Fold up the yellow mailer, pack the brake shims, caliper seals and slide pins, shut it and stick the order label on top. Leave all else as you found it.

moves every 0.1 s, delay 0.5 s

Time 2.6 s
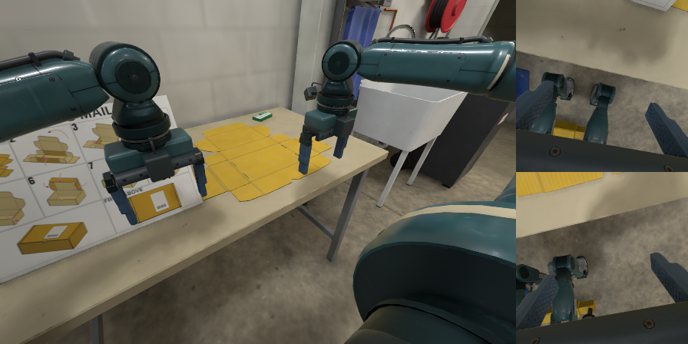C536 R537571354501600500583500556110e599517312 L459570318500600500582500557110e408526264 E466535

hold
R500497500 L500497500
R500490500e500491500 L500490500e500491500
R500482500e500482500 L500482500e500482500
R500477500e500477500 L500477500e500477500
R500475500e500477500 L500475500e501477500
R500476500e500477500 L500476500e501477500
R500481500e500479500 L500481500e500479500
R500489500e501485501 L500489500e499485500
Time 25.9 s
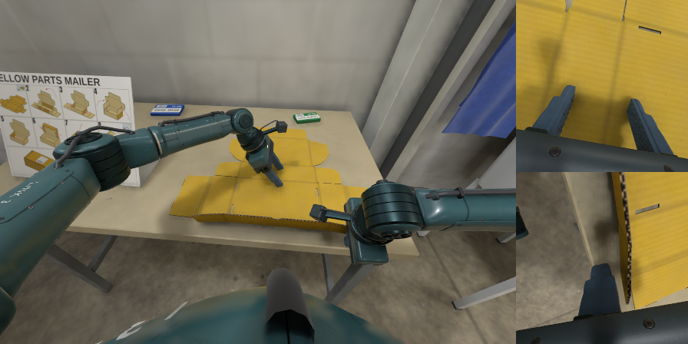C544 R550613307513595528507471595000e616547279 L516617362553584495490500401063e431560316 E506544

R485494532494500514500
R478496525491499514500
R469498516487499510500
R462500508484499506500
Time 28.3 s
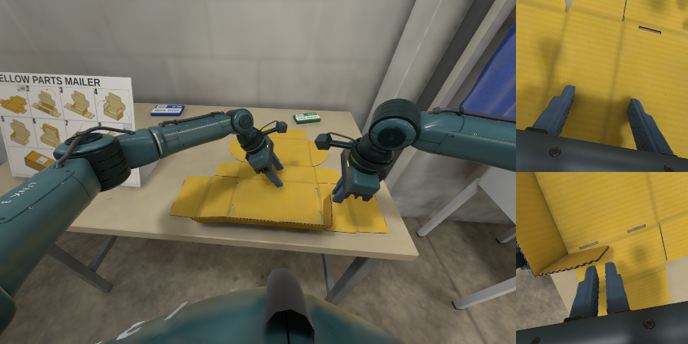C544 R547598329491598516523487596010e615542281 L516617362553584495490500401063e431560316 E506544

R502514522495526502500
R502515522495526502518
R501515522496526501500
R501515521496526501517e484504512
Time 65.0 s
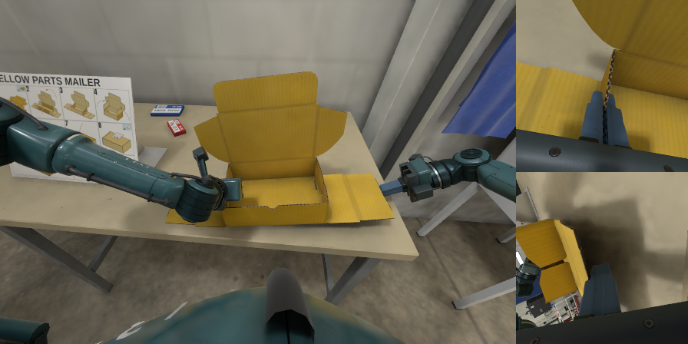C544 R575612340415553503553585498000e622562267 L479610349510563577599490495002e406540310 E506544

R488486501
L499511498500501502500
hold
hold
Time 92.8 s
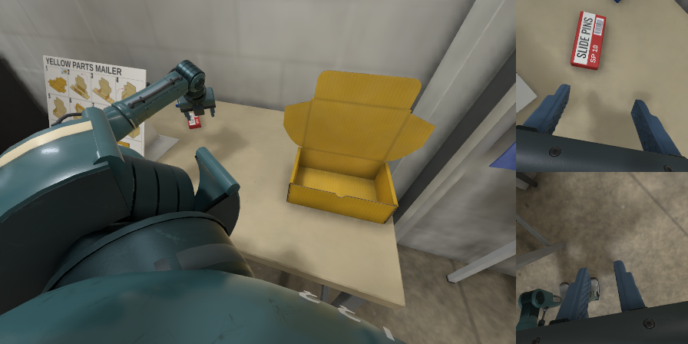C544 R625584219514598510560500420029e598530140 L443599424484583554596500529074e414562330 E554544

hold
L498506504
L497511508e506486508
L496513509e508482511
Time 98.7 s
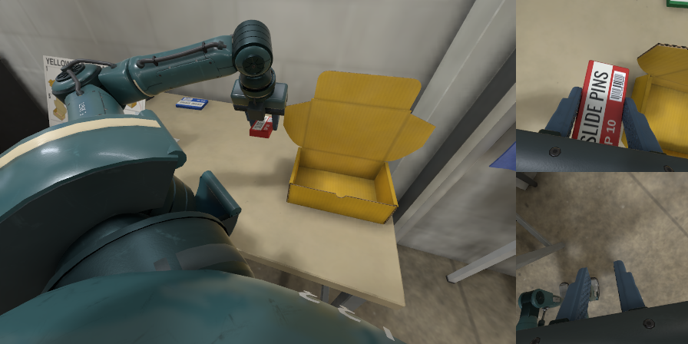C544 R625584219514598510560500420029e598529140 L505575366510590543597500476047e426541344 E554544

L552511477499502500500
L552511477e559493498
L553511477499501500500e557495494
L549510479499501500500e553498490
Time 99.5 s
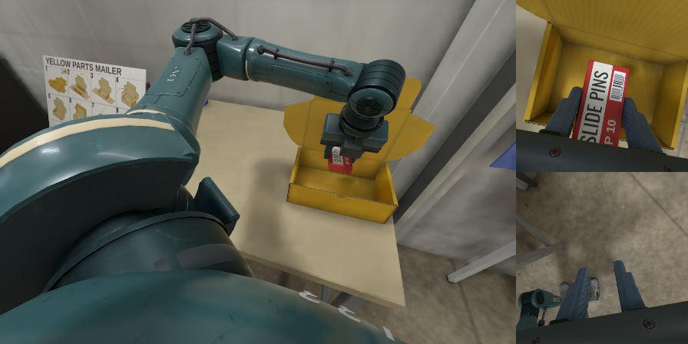C544 R625584219514598510560500420029e598529140 L551585346511591540596500473047e477529355 E554544

hold
hold
L500499501
L500499501
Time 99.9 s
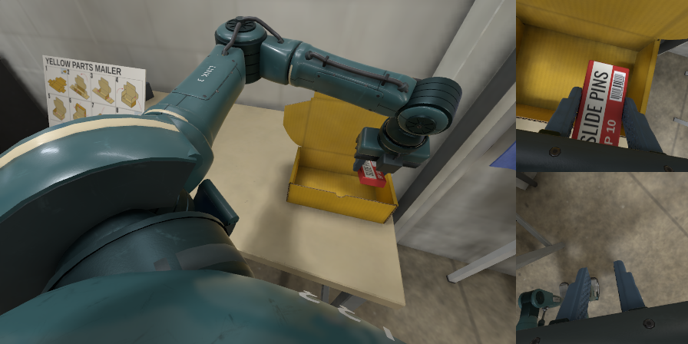C544 R625584219514598510560500420029e598529140 L564588340511591539596500472047e492528352 E554544

hold
hold
L502513509500500500508
L504527516
L505534518
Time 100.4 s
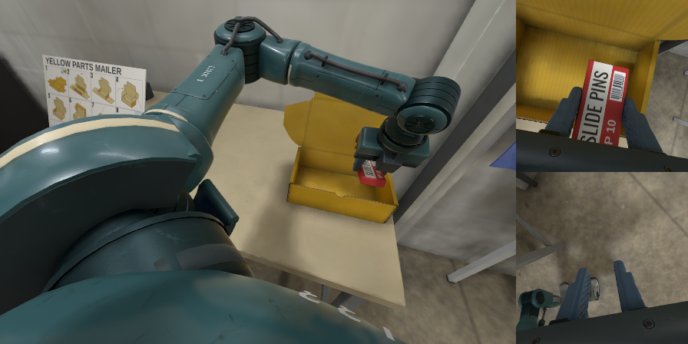C544 R625584219514598510560500420029e598529140 L564588340511591539596500472047e491528353 E554544

L505532514
L503531509e501511501
L502529505
L501525502
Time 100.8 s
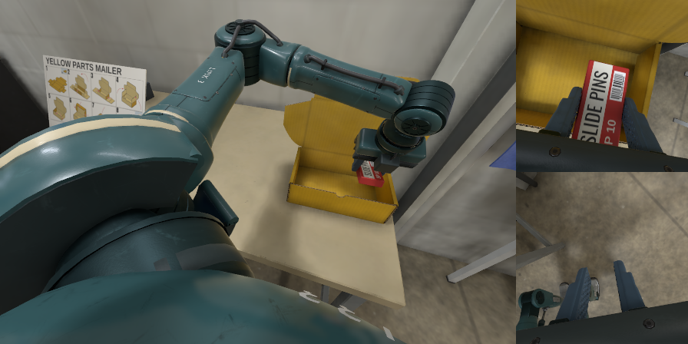C544 R625584219514598511560500420029e598529141 L565591343511591539596500472048e491529353 E554544

L500522500
L500518500
L500514499500500499510
L500508499
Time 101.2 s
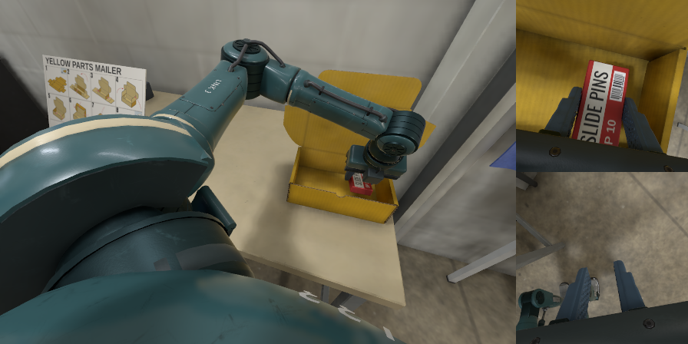C544 R625584219514598510560500420029e598529140 L566606348511591539596500472048e492536353 E554544

hold
hold
hold
hold
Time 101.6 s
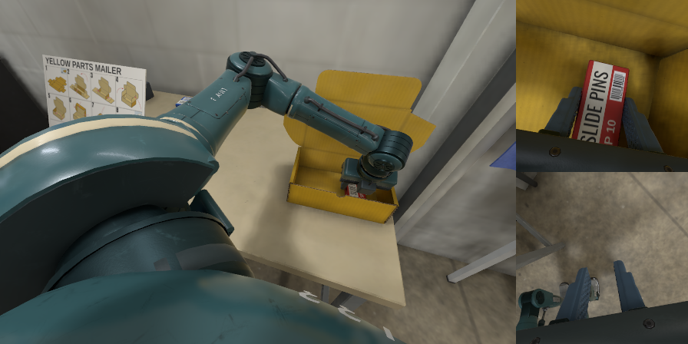C544 R625584219514598510560500420029e598529140 L567615348511591539596500472048e494541353 E554544

hold
hold
hold
L500500499
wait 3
L499483496
L497464492e495481501
L496451489e495474500
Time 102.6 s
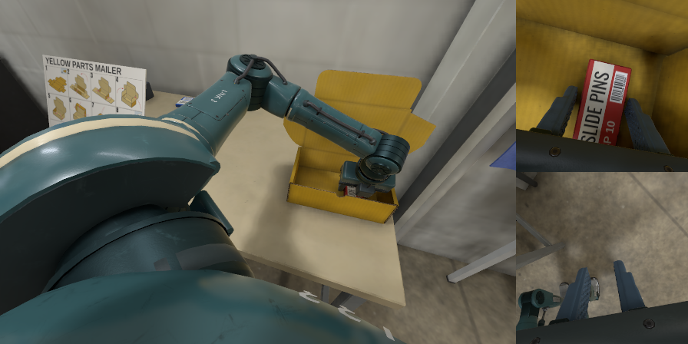C544 R625584219514598510560500420029e598529140 L566616348512591539596500472058e494542353 E554544

L495448487500500501500
L492455490
L486466495500500501497
L476477502499500500500
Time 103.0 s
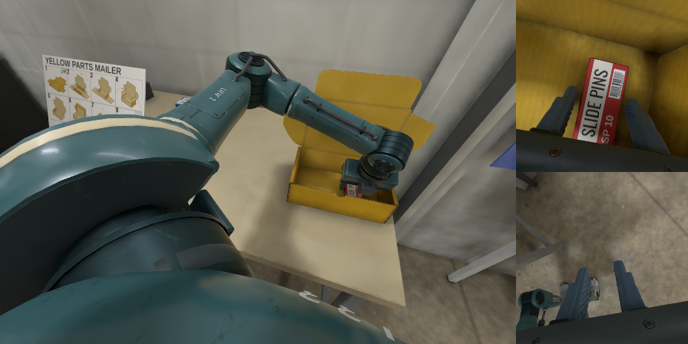C545 R625584219514598510560500420029e598529140 L566611346512591539596499472058e493541353 E554544

L467484508499499500496
L456489514498499501500
L449491517498499501496e443502504
L445493517498499501500e439503499
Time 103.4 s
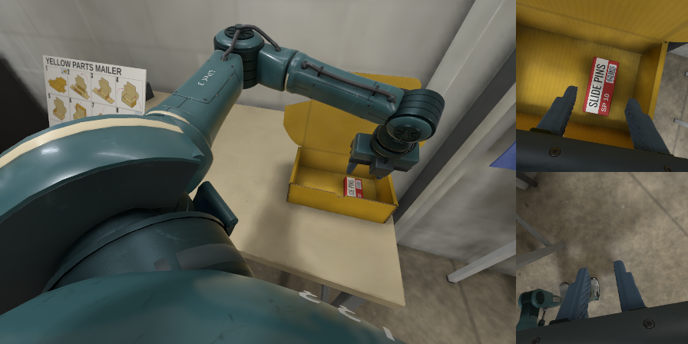C544 R625584219514598510560500420029e598529140 L563591342512591539596500472058e490531353 E554544

L445493517498499501496
L446493519
L447493521498499501496
L449494528499498501500
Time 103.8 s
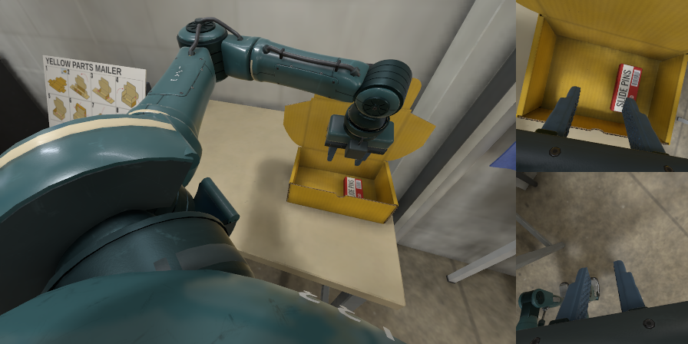C544 R625584219514598511560500420029e598529140 L547584346511592537596500473047e475529356 E554544

L455496535501497501496
L463499544504494500500
L471501551507491500496
L477503556508490500500
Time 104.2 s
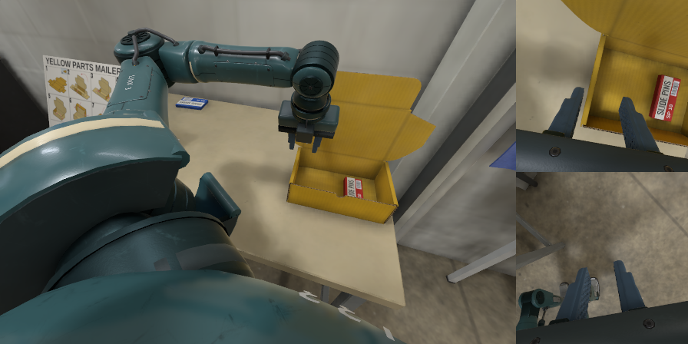C544 R625584219514598511560500420029e598529140 L523581354510593535596499474039e448533353 E554544

L481504558508490500496
L483504559508490499500
L484504559509490499496
L484504559509490499500
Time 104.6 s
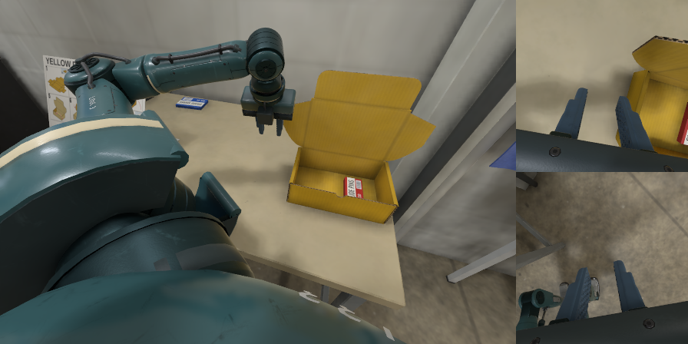C544 R625584219514598511560500420029e598529140 L505579370508592538598500480031e428541345 E554544

L484504558509490499497
L484504558508490500500
L485503555508491500500
L492502534506495499500
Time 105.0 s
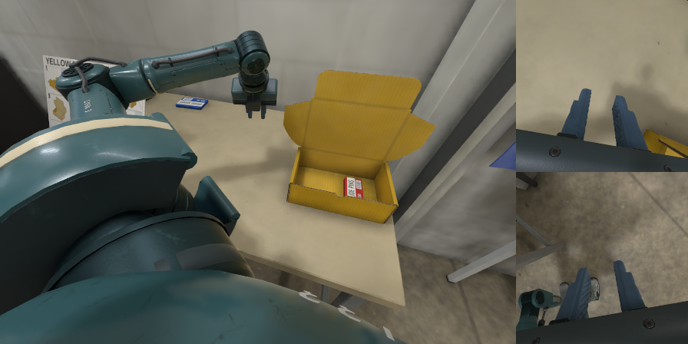C544 R625584219514598511560500420029e598529140 L496581395502587549600501495023e425542343 E554544

L498500512
hold
hold
hold
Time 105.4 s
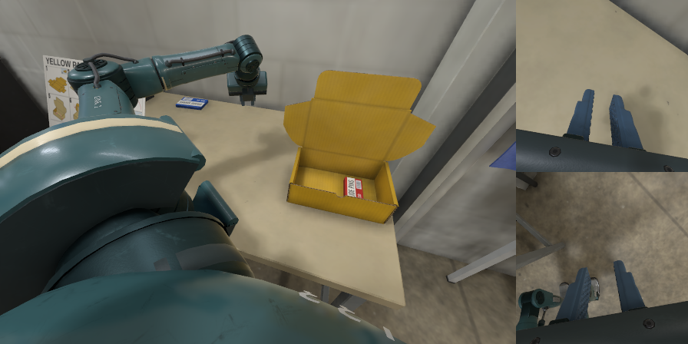C544 R625584219514598510560500420029e598529140 L489583420494581558600501509020e429541345 E554544

hold
L502500500
L502501500
hold
hold
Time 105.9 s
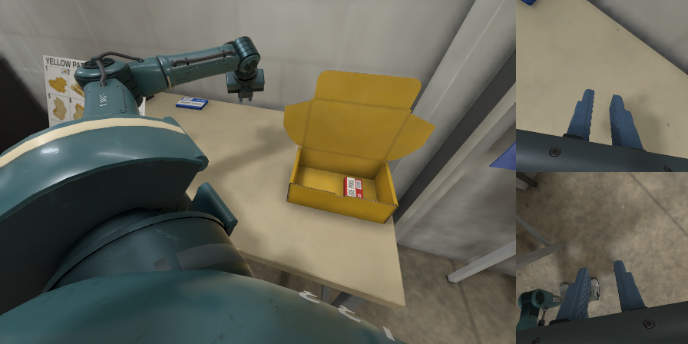C544 R625584219514598510560500420029e598529140 L487583426493579561599500512020e431541347 E554544

hold
hold
L499500500500499500500 B499500499
L497500500 B499501497
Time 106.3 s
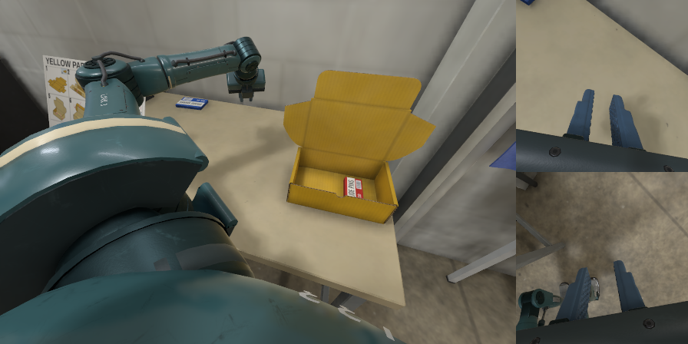C544 R625584219514598510560500420029e598529140 L488584426493579561599500512020e431541347 E554544

L496500499500499500500 B498502495
L495500499 B497502494
L494500500500499500500 B496503493
L493499500500498500500 B496503492
L492500500500497500500 B496504490
L491500499 B495504488
L490500499500498500500 B494505487
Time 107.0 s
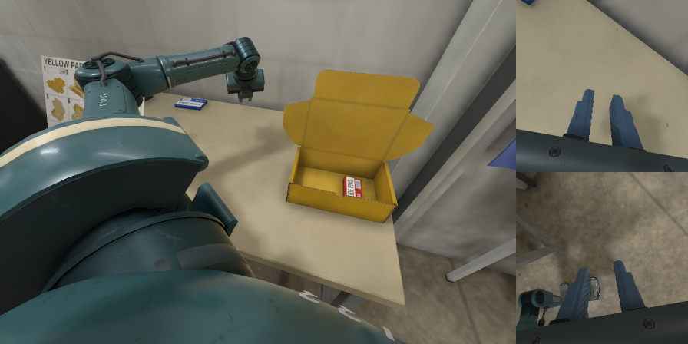C544 R625584219514598510560500420029e598529140 L487584426492579561599500513020e431541347 E554544

L488500499500497500500 B493505486
L488500498500496500500 B493506485
L487500498500496500500 B492506484
L486500498500497500500 B492506483
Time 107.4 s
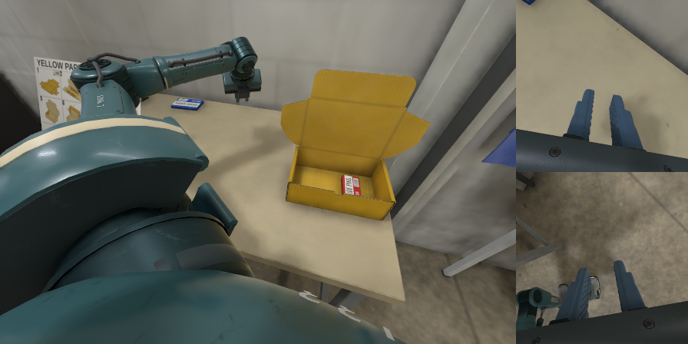C544 R625584219514598510560500420029e598529140 L484584425490579561599500516020e429541346 E554544

L486501497500497500500 B492507482
L486501497500496500500 B491507480
L484501498499496500500 B490507479
L483500496499496500500 B490508479
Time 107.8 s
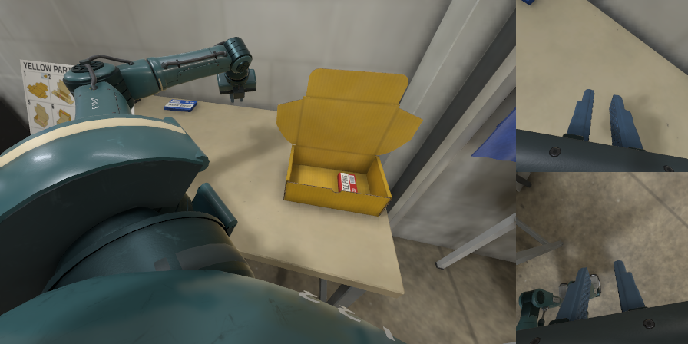C544 R625584219514598510560500420029e598529140 L479583425488579561598499520020e427542344 E554544

L483500496500495500500 B490508479
L483500496500495500500 B490509478
L483500495500496500500 B489509477
L482500495500495500500 B489509476
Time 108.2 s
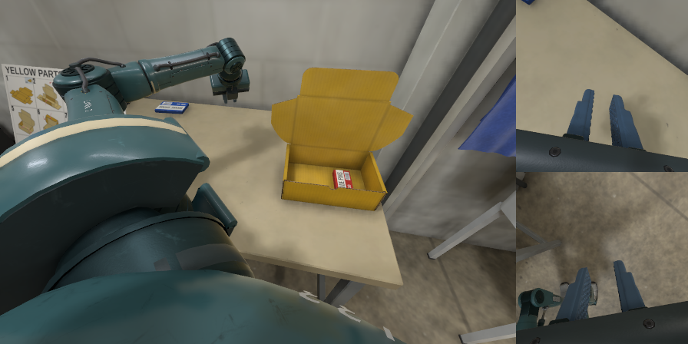C545 R625584219514598510560500420029e598529140 L473584424485579560597499525020e424543342 E554544

L481500495500495501500 B489509476
L482500494500495501500 B489509475
L482501494500495500500 B488509475
L481500493500495500500 B488509475
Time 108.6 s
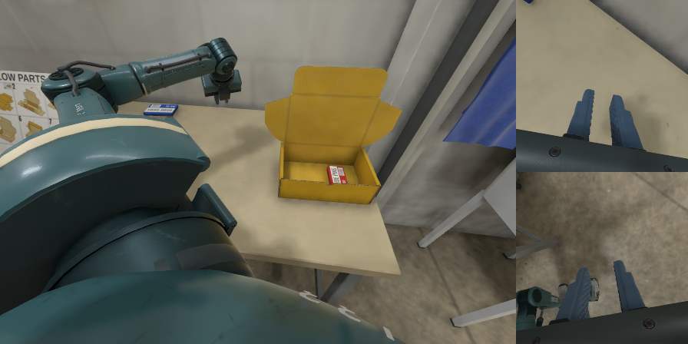C544 R625584219514598510560500420029e598529140 L465584422481579558595499532020e420543339 E554544

L481500493500495500500e491506490 B489509476
L482500493500495500500 B489509475
L483500493500495500500 B488509475
L482500492500495500500 B488509475
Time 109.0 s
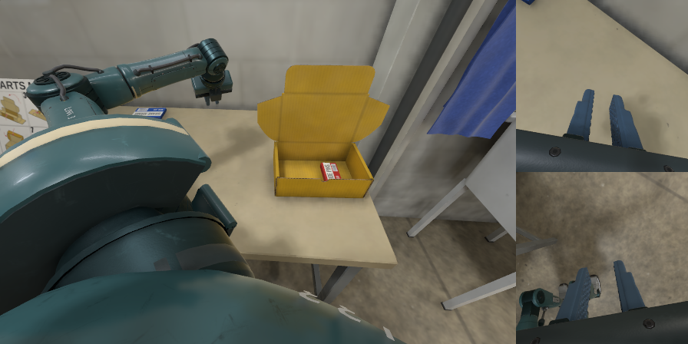C544 R625584219514598511560500420029e598529140 L457583420476579557592500538020e416544336 E554544

L482500491500495500500 B489509476
L484501492500495500500 B489509477
L485501492500496500500 B489509477
L484500491499496500500 B490509477
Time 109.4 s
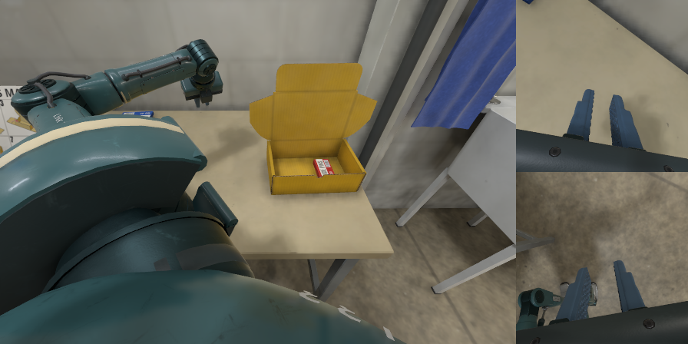C544 R625584219514598510560500420029e598529140 L449583417472579555589500545020e413545332 E554544

L485500491499495500500 B490508478
L486500492500495500500 B490508479
L486500492500496500500 B490508480
L487500492500497500500e495504492 B491507480
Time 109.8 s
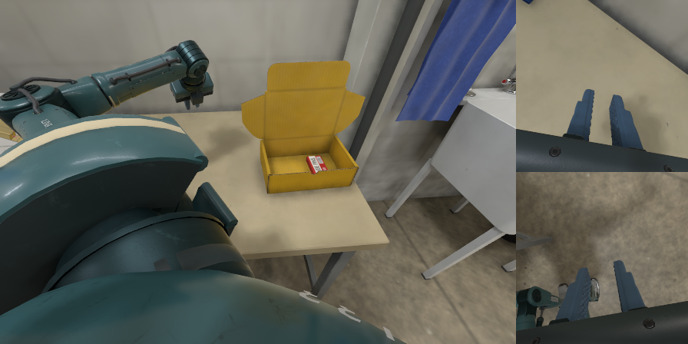C544 R625584219514598511560500420029e598529140 L442583413468579553586500552020e409546328 E554544

L488501492500497500500e496505493 B492506481
L489500492500496500500 B492506482
L489500493500496500500 B492506484
L490500494500497500500 B493506485
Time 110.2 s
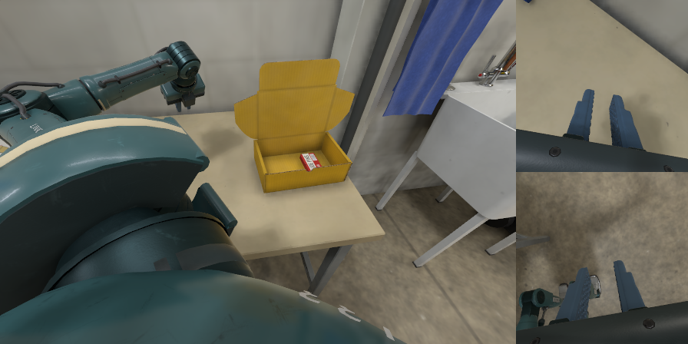C544 R625584219514598511560500420029e598529140 L435583409465579551582500557020e406546324 E554544

L491500494500497500500 B493506486
L492500494 B494505487
L492501494500498500500 B495504488
L494500495500498500500 B495504490
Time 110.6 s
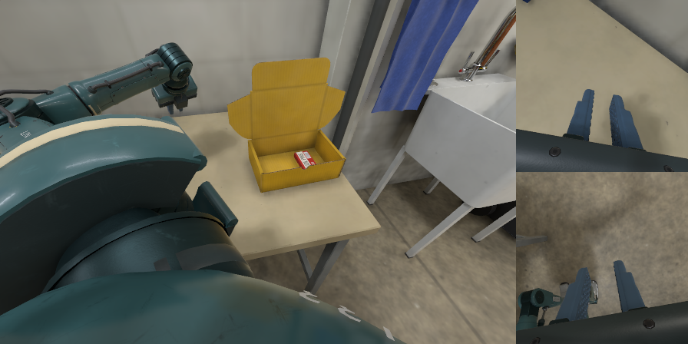C544 R625584219514598511560500420029e598529140 L430583406462579549579500562020e404548321 E554544

L496500496500498500500 B496503491
L495500497 B496503493
L496500497500499500500 B497502494
L497500498 B498502496
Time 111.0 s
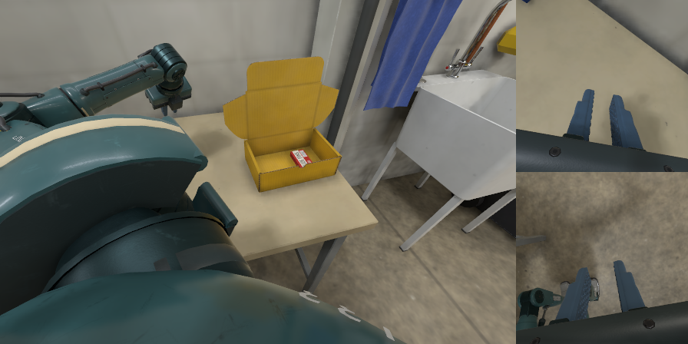C544 R625584219514598510560500420029e598529140 L426583403460579547576500565020e402548318 E554544

L499500499500499500500 B499501497
L500500500
hold
hold
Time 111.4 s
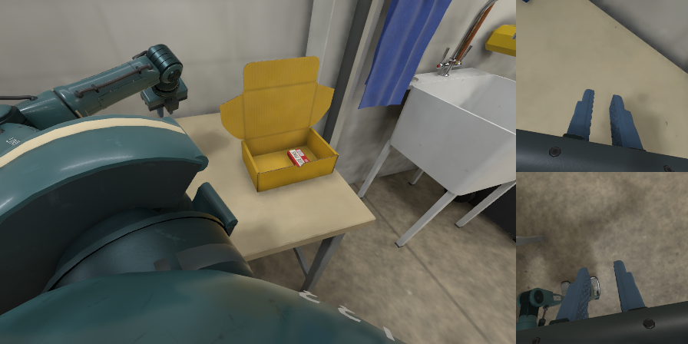C544 R625584219514598510560500420029e598529140 L424583401459579546574499567020e401548316 E554544

L496501501500499500500
L477507504501495501500
L457513507502492503497
L447515508502490503500
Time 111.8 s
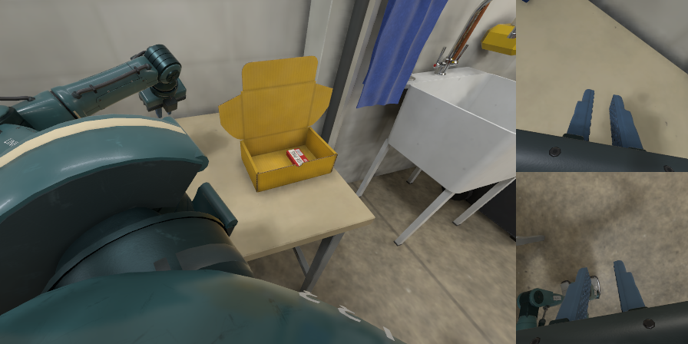C544 R625584219514598510560500420029e598529140 L423583400459579546574499568020e401548315 E554544

L445515509502489503500
L445515509503489503500e499504497
L446515508503490504500
L446515507503490504500
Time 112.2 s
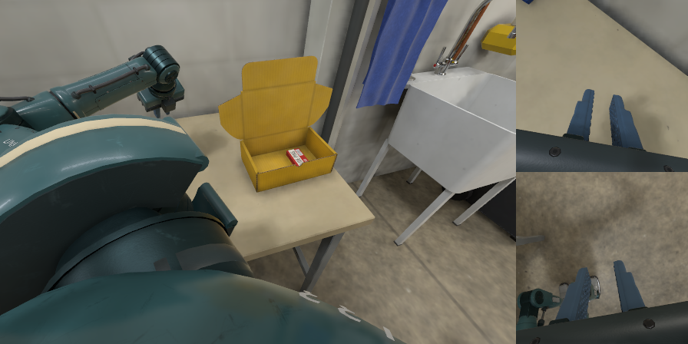C544 R625584219514598510560500420029e598529140 L419584401457578545571499570020e401548315 E554544

L446514506503490504500
L446514505503492504497
L445514505503495504500
L445513503502496504500
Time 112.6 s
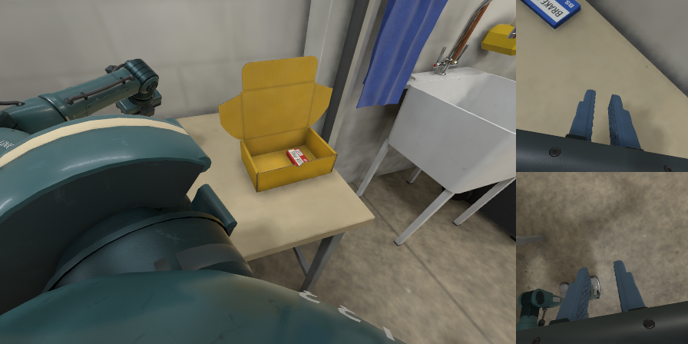C544 R625584219514598510560500420029e598529140 L395591405446575540560500580017e399549312 E554544

L446512502502496505500
L446513502503497505500
L449513502503497505500
L468507502
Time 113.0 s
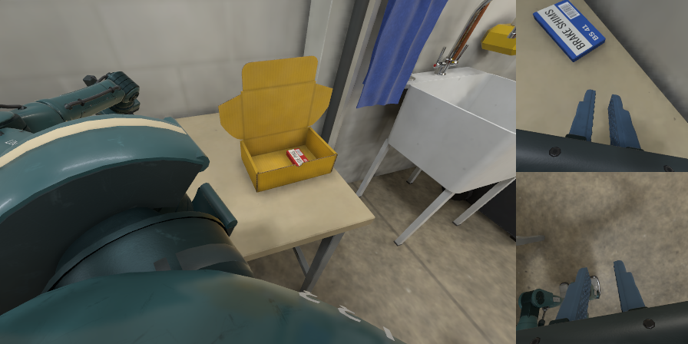C544 R625584219514598510560500420029e598529140 L372597407437570534548500588016e400549314 E554544

L490501502
hold
hold
L500506500
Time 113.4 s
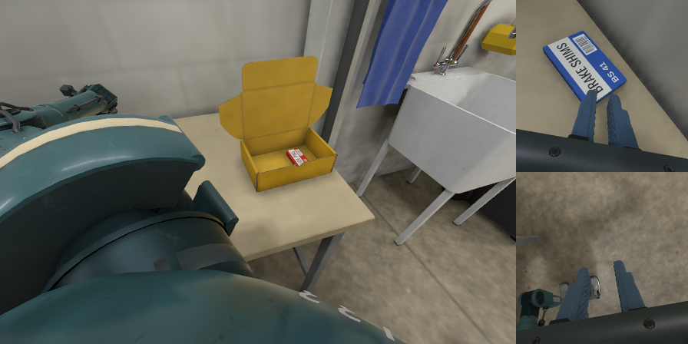C544 R625584219514598511560500420029e598529140 L348603408431564532543501590014e403551319 E554544

L501511501
L501513501
L501512501
L501512501
